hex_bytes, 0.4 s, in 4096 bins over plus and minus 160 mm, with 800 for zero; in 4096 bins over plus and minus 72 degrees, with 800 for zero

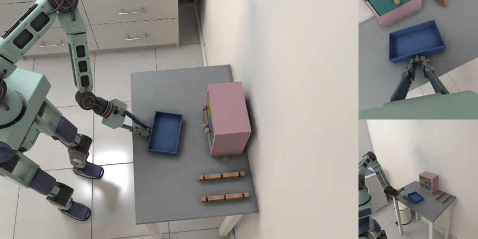R -156 1268 583, 69 72 -10, -15 0 -99, 19. Base. Camera 2073, -1 90 44, 100 1 0

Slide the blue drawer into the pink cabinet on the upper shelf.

9DD8186A18518007ACEB2800800800
